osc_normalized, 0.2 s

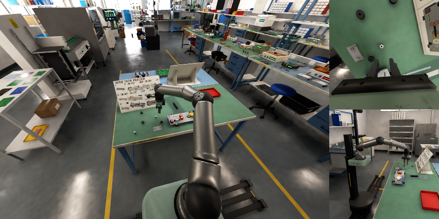R 686 27 896, 1 2 -100, 96 -26 0, 30. Base. Camera 13 132 1566, 70 -16 -70, -22 -98 0

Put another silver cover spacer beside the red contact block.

[0.009, 0.162, -0.029, -0.029, 0.008, 0.031, 0.46, 0.000, 0.000, 0.000]
